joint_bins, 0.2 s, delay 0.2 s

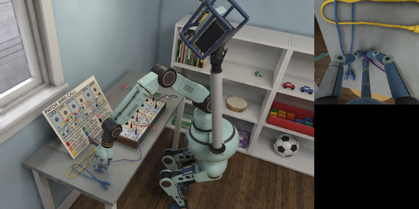R joints -40 37 84 -15 34 -168, 474 413 758, 22 17 -96, -76 -59 -28, 12, tips 0 -19 148, 11 3 147, -11 3 147. Torso joints 122. Base. Camera 155 1247 1787, 6 -81 -58, -99 -12 7

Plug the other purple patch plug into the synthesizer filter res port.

125 110 141 126 147 150 0 128 128 128 128 128 128 128 128 128 128 128 128 128
